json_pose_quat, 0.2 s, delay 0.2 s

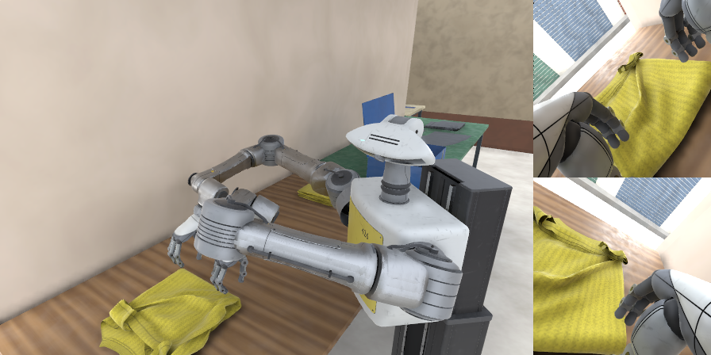R 594 -262 85, 1 1 -100, 90 43 1, 45, tips 14 20 134, 25 81 135, 7 82 135, -11 82 132. L 461 -132 84, 1 1 -100, -90 -43 -1, 45, tips 14 -20 134, 25 -82 135, 7 -81 135, -12 -82 131. Base. Camera 426 717 741, -9 -93 -36, -99 10 -2
{"right": {"position": [0.594, -0.262, 0.085], "rotation": [0.001, 0.534, 0.845, 0.005], "gripper": 0.045, "thumb": [0.014, 0.020, 0.134], "index": [0.025, 0.081, 0.135], "middle": [0.007, 0.082, 0.135], "ring": [-0.011, 0.082, 0.132]}, "left": {"position": [0.461, -0.132, 0.084], "rotation": [0.005, -0.846, 0.533, -0.002], "gripper": 0.045, "thumb": [0.014, -0.020, 0.134], "index": [0.025, -0.082, 0.135], "middle": [0.007, -0.081, 0.135], "ring": [-0.012, -0.082, 0.131]}, "base": [0.000, 0.000, 0.000]}

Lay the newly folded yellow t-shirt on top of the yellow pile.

{"right": {"position": [0.597, -0.251, 0.060], "rotation": [0.020, 0.533, 0.845, 0.034], "gripper": 0.059, "thumb": [0.013, 0.013, 0.134], "index": [0.025, 0.088, 0.135], "middle": [0.007, 0.089, 0.135], "ring": [-0.011, 0.089, 0.132]}, "left": {"position": [0.463, -0.128, 0.059], "rotation": [0.033, -0.846, 0.532, -0.020], "gripper": 0.059, "thumb": [0.013, -0.013, 0.134], "index": [0.025, -0.089, 0.135], "middle": [0.007, -0.088, 0.135], "ring": [-0.012, -0.089, 0.131]}}
